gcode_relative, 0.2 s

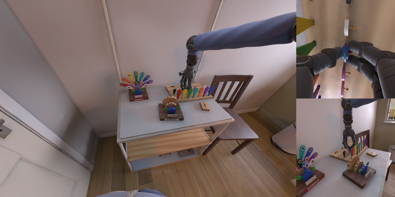R 880 -199 839, -5 -2 -100, 94 32 -6, 4, tips 0 -14 176, 15 12 178, -15 13 177. Base. Camera 141 8 1335, 74 12 -66, 15 -99 0

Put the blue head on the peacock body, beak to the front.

G91 G1 X-0.9 Y-0.3 Z11.4 A0.0 B0.0 C0.0 S0.0
